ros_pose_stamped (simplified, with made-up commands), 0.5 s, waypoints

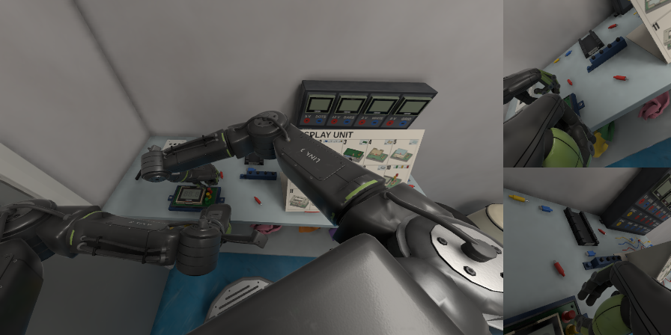R 489 -39 79, 0 -5 -100, 25 -97 4, 19, tips 15 30 124, 24 64 125, 6 64 125, -10 41 66, -22 39 59. L 292 -44 100, -1 -1 -100, -92 39 1, 0, tips 22 -45 82, 17 -48 125, 6 -44 74, -10 -40 68, -23 -39 61. Base. Head -25 49. Camera 94 -32 595, 59 -27 -76, -42 -91 0
right_pose: {position: {x: 0.4894, y: -0.0394, z: 0.0785}, orientation: {x: 0.992, y: 0.127, z: -0.004, w: 0.023}}
right_gripper: {position: 0.0187}
right_thumb: {thumb_x: 0.0147, thumb_y: 0.0299, thumb_z: 0.1241}
right_index: {index_x: 0.0240, index_y: 0.0637, index_z: 0.1255}
right_middle: {middle_x: 0.0065, middle_y: 0.0635, middle_z: 0.1255}
right_ring: {ring_x: -0.0099, ring_y: 0.0405, ring_z: 0.0660}
right_little: {little_x: -0.0215, little_y: 0.0390, little_z: 0.0595}
left_pose: {position: {x: 0.2922, y: -0.0440, z: 0.0995}, orientation: {x: 0.553, y: -0.833, z: -0.001, w: 0.005}}
left_gripper: {position: 0.0000}
left_thumb: {thumb_x: 0.0221, thumb_y: -0.0448, thumb_z: 0.0817}
left_index: {index_x: 0.0171, index_y: -0.0485, index_z: 0.1247}
left_middle: {middle_x: 0.0058, middle_y: -0.0436, middle_z: 0.0745}
left_ring: {ring_x: -0.0101, ring_y: -0.0401, ring_z: 0.0677}
left_little: {little_x: -0.0225, little_y: -0.0391, little_z: 0.0615}
base: {forward: 0.0000, left: 0.0000, turn_left: 0.000}
head: {pan: -0.436, tilt: 0.864}

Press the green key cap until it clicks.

right_pose: {position: {x: 0.4543, y: -0.0673, z: 0.1385}, orientation: {x: 0.969, y: 0.245, z: -0.003, w: 0.012}}
right_gripper: {position: 0.0183}
right_thumb: {thumb_x: 0.0145, thumb_y: 0.0300, thumb_z: 0.1241}
right_index: {index_x: 0.0239, index_y: 0.0639, index_z: 0.1255}
right_middle: {middle_x: 0.0064, middle_y: 0.0627, middle_z: 0.1255}
right_ring: {ring_x: -0.0100, ring_y: 0.0408, ring_z: 0.0650}
right_little: {little_x: -0.0213, little_y: 0.0389, little_z: 0.0586}
left_pose: {position: {x: 0.2918, y: -0.0433, z: 0.0996}, orientation: {x: 0.553, y: -0.833, z: -0.001, w: 0.005}}
left_thumb: {thumb_x: 0.0219, thumb_y: -0.0442, thumb_z: 0.0812}
left_index: {index_x: 0.0167, index_y: -0.0483, index_z: 0.1246}
left_middle: {middle_x: 0.0057, middle_y: -0.0435, middle_z: 0.0744}
left_ring: {ring_x: -0.0102, ring_y: -0.0402, ring_z: 0.0669}
left_little: {little_x: -0.0226, little_y: -0.0383, little_z: 0.0596}
base: {forward: -0.0001, left: -0.0004, turn_left: 0.000}
head: {pan: -0.434, tilt: 0.863}
